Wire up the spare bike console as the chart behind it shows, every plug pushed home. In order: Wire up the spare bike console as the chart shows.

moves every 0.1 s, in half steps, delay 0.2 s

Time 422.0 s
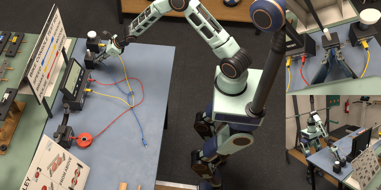C553 R430861581433573511516500599011e536748559

hold
hold
R503498500500500500521
hold
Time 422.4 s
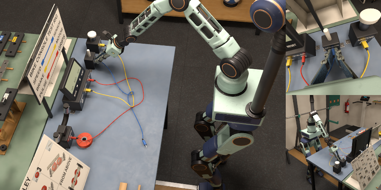C553 R430861581433574511516500599011e536748559

hold
hold
hold
hold
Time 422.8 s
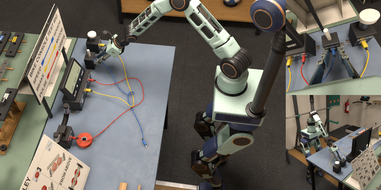C553 R430861581433574511516500599032e537748559

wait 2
R510492493500498500500
R521482484500496500500
R534468469500490500500
R541466453500482500500
R542472443500472500500
